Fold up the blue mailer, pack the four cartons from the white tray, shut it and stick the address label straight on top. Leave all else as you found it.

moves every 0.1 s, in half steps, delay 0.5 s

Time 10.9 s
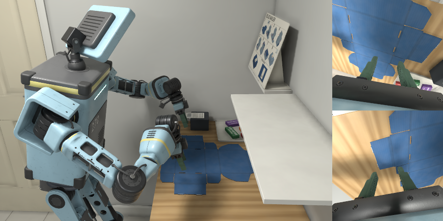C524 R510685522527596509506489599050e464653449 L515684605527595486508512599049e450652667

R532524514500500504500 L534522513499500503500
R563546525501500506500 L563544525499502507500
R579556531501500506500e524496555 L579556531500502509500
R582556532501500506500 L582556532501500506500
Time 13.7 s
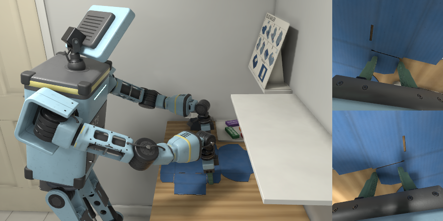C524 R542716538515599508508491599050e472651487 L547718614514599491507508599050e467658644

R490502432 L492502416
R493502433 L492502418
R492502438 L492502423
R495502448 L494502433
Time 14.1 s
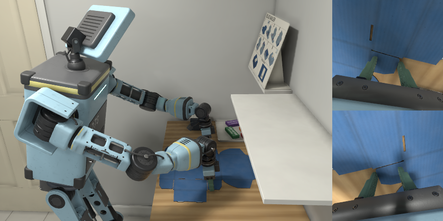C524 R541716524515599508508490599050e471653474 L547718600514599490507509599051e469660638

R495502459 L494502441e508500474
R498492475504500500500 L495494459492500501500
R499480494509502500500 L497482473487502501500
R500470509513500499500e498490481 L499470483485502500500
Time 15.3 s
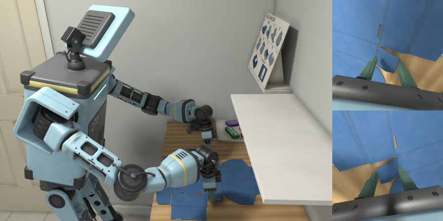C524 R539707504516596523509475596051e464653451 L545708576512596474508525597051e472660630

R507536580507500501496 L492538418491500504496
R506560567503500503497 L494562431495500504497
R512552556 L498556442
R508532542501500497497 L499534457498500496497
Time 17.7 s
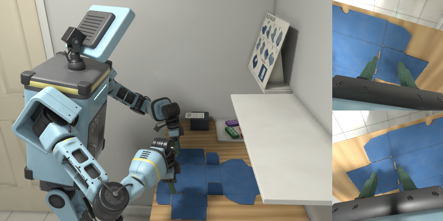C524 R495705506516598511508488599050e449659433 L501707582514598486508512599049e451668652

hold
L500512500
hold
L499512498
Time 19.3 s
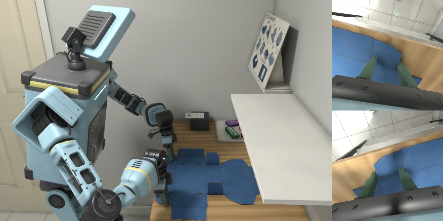C524 R491713506515598512509487599051e444662432 L496714582513598485508513599051e446670654

R505472557534500498500 L494474441467502504500
R506488569525498498500 L493490429475500502500e503518477
R507510580517498499497 L491512421482500504500e507528462
R509536579510500502496 L491536421489502505497
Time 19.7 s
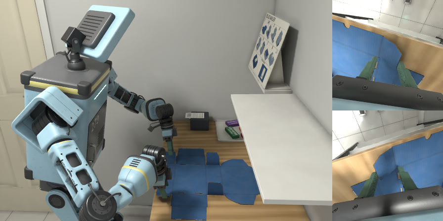C524 R491705509517595528509471595051e442660428 L496705579512595470508530595051e444668657

R508560568 L493562429
R511552559504500498497 L499560437496500500497
R505538541503500497500 L499540457
R498548529502500499497 L492548473497500499497
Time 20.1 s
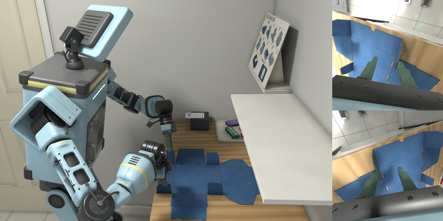C524 R492697521519588543507455589047e444661432 L495698567512588454508545589048e446670653

R498538516 L496538486
R502516505502500499497 L500518496500500500508
R501502497496502491500 L505488507508498499500
R500486491490506478500 L511452526520498496500
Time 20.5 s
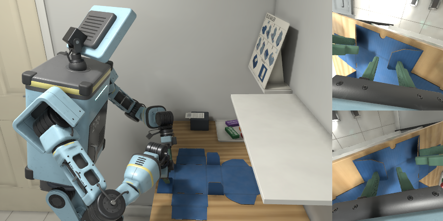C524 R493709533518588545508454588043e446669442 L494710554510588453508547588043e446677644

R500474480484508470500 L535426530525498493500
R496466476483508466500 L560424522525498493497
R495472474481510467500e492498491 L579444516523500498500
R494480472481510467505e490502491 L592462516522500501497
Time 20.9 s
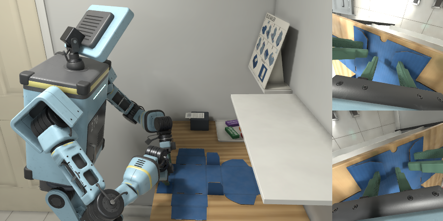C524 R493712535520588543507455589036e445671443 L494712553511588455508545589048e446678642

R494484472481508467500 L598480520521500504500
R492490471482508469500 L600494524520502506500
R494490472482508469500 L600498524518502507500
R493494475482508469500 L601502526518500507497
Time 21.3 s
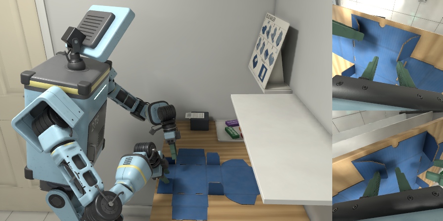C524 R492706530543585531503465594037e442671441 L505698558515595472508527596045e459670637

R495496478484508468500 L598504525518500507496
R496500482484508468500e485512506 L597504523516500506500
R499502483482508469497 L573502516512502503500
R499504483482508469500 L534502509507500501500
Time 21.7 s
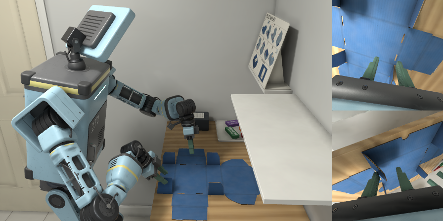C524 R491703524564575516502477597042e439673440 L527695563510599486508513599042e473660628

R497504484482508469497
R498504486481508467500
R498504490486506473497 L500502500500500500503
Re500504504 L500502500500500500503
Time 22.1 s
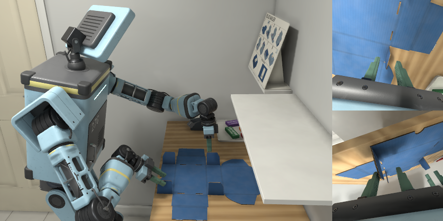C524 R491702519581558504504489599039e435676441 L546695568505600498509501600038e482649616

hold
hold
hold
hold
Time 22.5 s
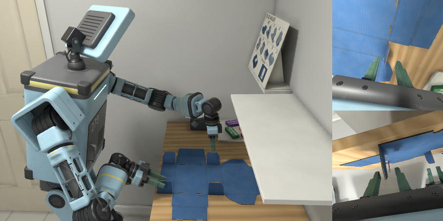C524 R490703516592539493508500600033e432679443 L547695569505600500508500600039e483648615

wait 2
R504500498500502500497 L506524499500500500497
R506500499500502500496 L512544497
R507502501500500500496 L509556492500500500496
R505500502 L505548487
R503500501 L502530490500500500496
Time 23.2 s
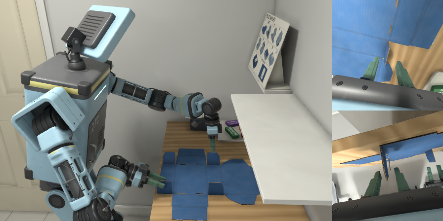C524 R490703516592538492508500600033e433679443 L547695568505600500508500600041e483649615

hold
L500500500500500500496
R500502500500500500496
L501502502500500500496
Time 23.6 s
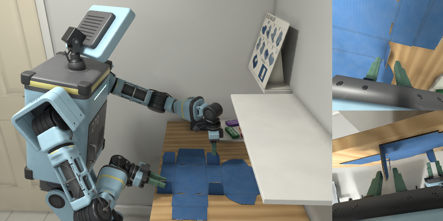C524 R491703516592538492509500600026e433679444 L549704567505600499508500600034e482651611

R500500500500500500496
L500500500500500500496
R500500500500500500496
L500500500500500500496
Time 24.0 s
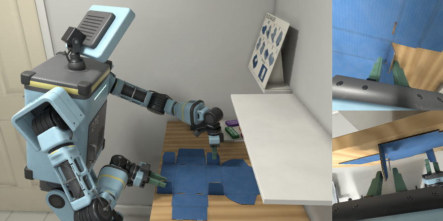C524 R492703516592537492509500600022e433679444 L549707566505600499508500600026e482651610

R500500500500500500496
L500500500500500500496
R500500500500500500497
L500500500500500500497
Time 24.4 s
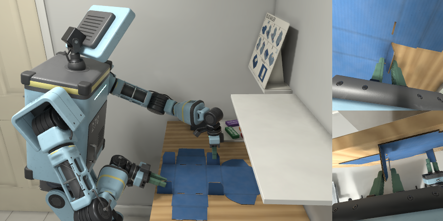C524 R492703516592537492509500600014e433679444 L549707566505600499508500600018e482651610

R500502500500500500497
L500500500500500500497
hold
hold
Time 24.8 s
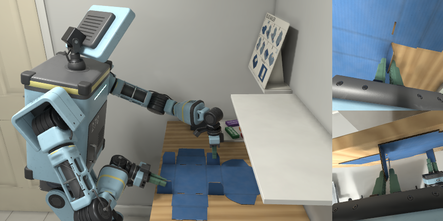C524 R492703516592537492509500600004e433679444 L549707566505600499508500600010e482651610

R500500500501500502500 L497500499499500498500
R508498499502500514506 L494496501498498486500
R517496499502500530500 L487492501498498475506
R519496498503500536500e529482501 L484490503497498469500e472530565
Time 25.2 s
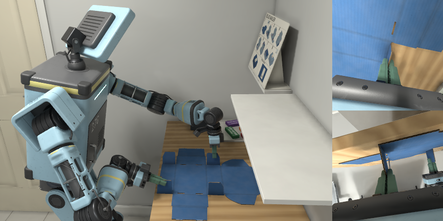C524 R492703516592537492509500600002e433679444 L549707567505600500509500600002e482651610

R521496497505502535500 L484490503496500467500
R523496497505502537500 L483492501496500467500
R523498498503502538500 L481496502496500467500
R523500498503502538500 L478496501496502467500
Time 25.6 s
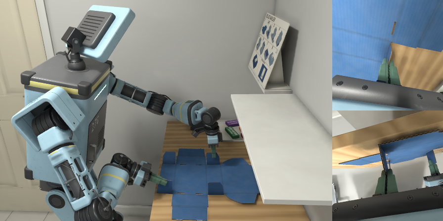C524 R493703516588548493508500600002e435678444 L548706567515599499508500600002e479655616

R525502498505502535500 L477498502498502470500
R530506498503502523500 L470504500
R538512497501504508500e521490508 L465508500498502501500
R544518496500504500506 L457514497500504515500
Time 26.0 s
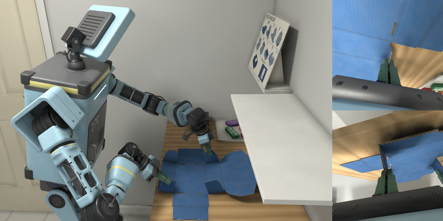C524 R497702516571570494508500600003e441674444 L544704567540592497508500600002e473661628

R545524493 L452522495500504526506
R541528495 L454528494501504532500
R535532495 L458530494501506532500
R531532497 L465532496501506528500
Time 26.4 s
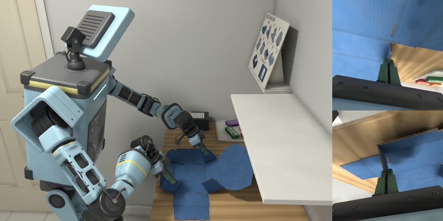C524 R502702516557582496507500600004e446671446 L539703568553584497507500600003e467664634

R528534499 L470532496500504526500
R522532499 L474532496501504522500e502500495
R515530500 L481530495500504515500
R509530500 L489528496
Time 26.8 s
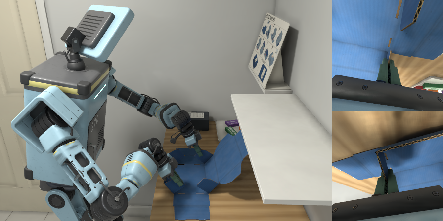C524 R510705515557582497507499600004e447670446 L531706569539592498506500600003e467665634

R503530501 L494530496
R501524502
L501516497
R498516501
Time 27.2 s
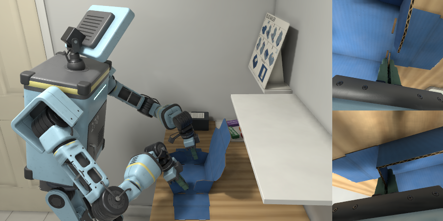C524 R514710514557582497507499600003e448671447 L526710569529596498507500600003e467665634

hold
R498514501498500501516
R501510497499500498500 L502514499
R509498496499498492527 L502518499
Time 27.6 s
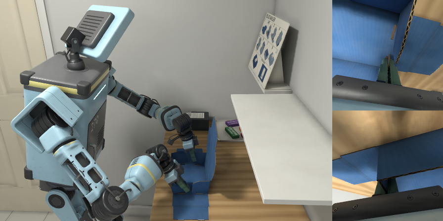C524 R515712514557582496508499600003e448671448 L525712569528596498507500600003e466666633

R512498493498496490500 L502522499
R514502492499496492500 L503522501
R521510493 L503520501
R531516495498500496497 L504516500
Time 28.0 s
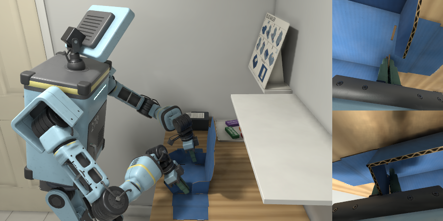C524 R514713515557582496508500600019e447672448 L525713569528596498508500600003e466666633

R535520495
R536522497499500498496 L504514500
R534524498499500498496e511496510
R530524500498500496496
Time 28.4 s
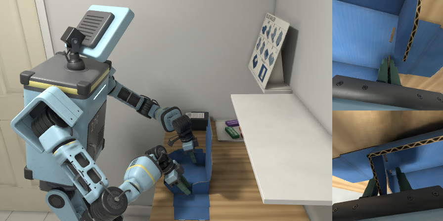C524 R517711514561579497505499600038e447671447 L525714568528596498508500600003e466666633

R520520500498500496496
R507514501498500496496
R500512500500500496496
R500510500500502496496
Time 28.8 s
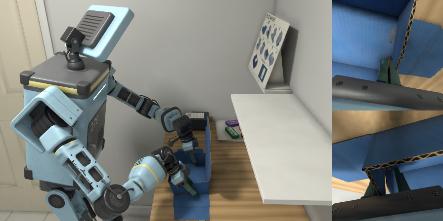C524 R524712514560580497505500600031e450670449 L525715568527596498508500600003e466666633

R499512498498502496496
R500512500498500496496
R500512500498500496496
R499512498498500496496
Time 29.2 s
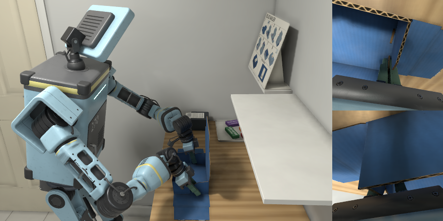C524 R526713514560580498505499600023e451669450 L525715568527596498508500600002e466667633

R499512498498500496496
R499512498498500496497
R499512498498502496497
hold
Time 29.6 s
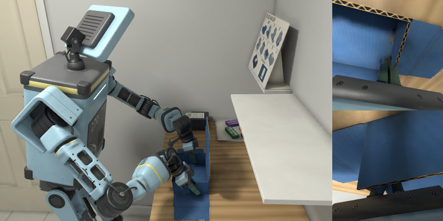C524 R526713514560580498505499600015e451669450 L525715568527596498508500600002e466666633

R499512498498500496497
hold
hold
hold
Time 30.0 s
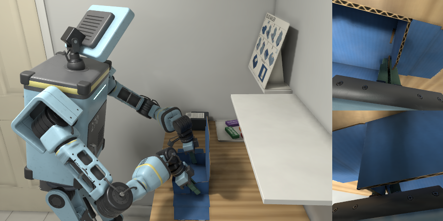C524 R526713514560580497506500600006e451669450 L525715568527596498508500600002e466666633

hold
R500512500500500496490 L503510501500500504519
hold
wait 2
L500476500500500500505
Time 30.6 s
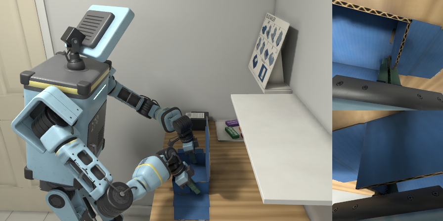C524 R526713514560580497506500600002e451669451 L525715568527596498508500600002e466666633

L502432499
L501404508497500499500
L500408520493500499500
L498428545486498498492
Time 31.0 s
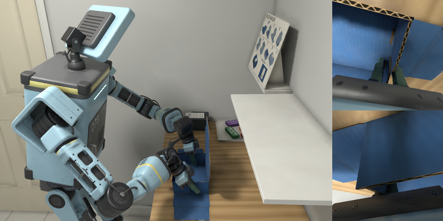C524 R526713514560580497506500600002e451669451 L526716568526597498508500600021e466667632

L497450573478496494500
R499512498503500497500 L496470596472496495492e441484609
R499512498509500496500 L496482600470498496500
R499512498514500496500 L496492600470500500497
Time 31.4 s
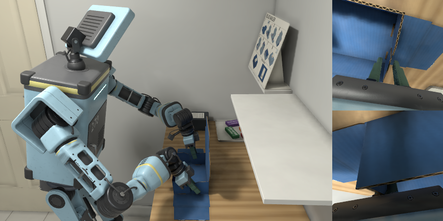C524 R526713514560580497506500600002e451669451 L526701570527596496508502600026e468662636

R499512498515500495500 L495504598471500504500
R499512498515500495500 L496518596473502508495
R499512498515500495500 L496530591474504509500
R499510498513500494500 L498548571473502508500
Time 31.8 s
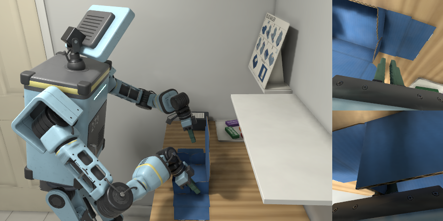C524 R526713514560580498506498600002e450670449 L525691586530593480506519598010e457658656

L500574535470502507500
L499590503476500504500
L499588483486500502500
L500566470
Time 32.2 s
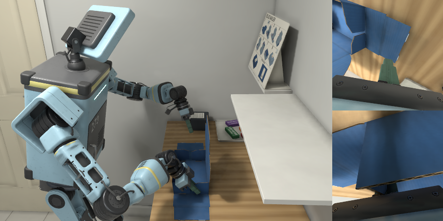C524 R526713513561579507506487599002e448670446 L523693607526588461506539592000e442653671

L498534455
R500512500497500497500 L497498453500500500500
R500512500490500498500 L497466464
R500512500486500498500 L497448469
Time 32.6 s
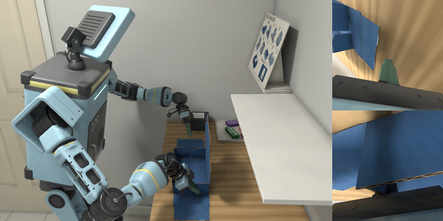C524 R526713513561579510505483598002e447670445 L523709613523580444505556583000e438660669

R501512502486500498500 L497438462
R501512502484500498500 L497436449
R500512500483500496500 L496442441
R500512500486500498500 L497456444496500500521
